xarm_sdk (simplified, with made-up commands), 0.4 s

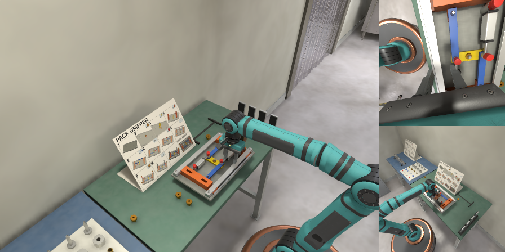R 458 -10 135, 0 0 -100, 100 8 0, 40. Base. Camera -21 850 1130, 50 -59 -63, -77 -63 -2
arm.set_servo_cartesian([457.8, -10.3, 135.5, 179.8, 0.2, 94.3])
arm.set_gripper_position(312)
base.move(0.0, 0.0, 0.0)

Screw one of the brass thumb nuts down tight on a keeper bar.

arm.set_servo_cartesian([548.6, -71.1, 143.3, 180.0, 0.0, 129.2])
arm.set_gripper_position(335)
base.move(-0.2, 0.1, 0.0)
